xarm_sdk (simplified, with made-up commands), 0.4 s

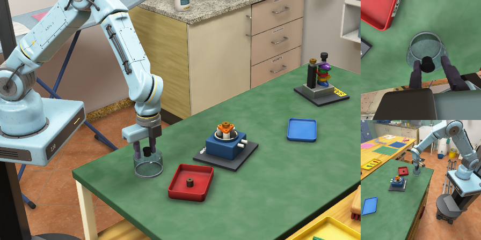R 552 -131 69, 0 0 -100, -65 -76 0, 38. Base. Camera 1046 -1432 920, -26 84 -48, 96 27 -5
arm.set_servo_cartesian([552.2, -131.5, 69.3, 179.9, 0.1, -40.3])
arm.set_gripper_position(444)
base.move(0.0, 0.0, 0.0)

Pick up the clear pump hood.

arm.set_servo_cartesian([552.6, -131.3, 68.8, 179.9, 0.0, -40.3])
arm.set_gripper_position(0)
